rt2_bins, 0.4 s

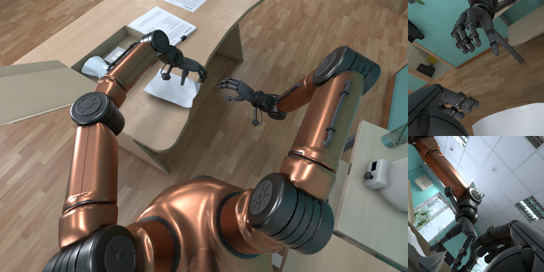R 488 -221 809, 55 70 -47, 29 37 88, 50, tips 13 8 105, 17 70 105, 3 71 106, -10 71 102. L 579 -117 804, 0 -4 -100, 6 100 -4, 79, tips 12 7 104, 18 -82 106, 4 -86 105, -11 -86 102. Camera 41 -17 1402, 43 -12 -90, -26 -97 0

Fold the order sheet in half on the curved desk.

0 128 128 128 128 128 128 96 128 128 128 128 128 128 128 128 128 128 128 128 126 128 155 119 128 145 8 128 128 128 128 128 128 128 128 128 128 128 128
